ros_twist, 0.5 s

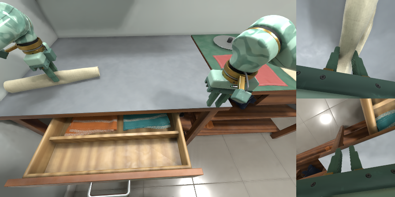R 465 -243 831, 0 0 -100, 18 98 0, 18. L 649 373 818, 0 0 -100, 97 24 0, 28. Base. Head -3 52. Camera 242 -4 1157, 61 -3 -79, -5 -100 0

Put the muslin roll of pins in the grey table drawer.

right_twist: {linear: {x: 0.000, y: 0.000, z: 0.000}, angular: {x: 0.00, y: 0.00, z: 0.00}}
right_gripper: {position: 0.018}
left_twist: {linear: {x: -0.007, y: -0.008, z: 0.018}, angular: {x: 0.00, y: 0.00, z: 0.00}}
left_gripper: {position: 0.022}
cmd_vel: {linear: {x: 0.000, y: 0.000}, angular: {z: 0.000}}
head: {pan: 0.00, tilt: 0.00}
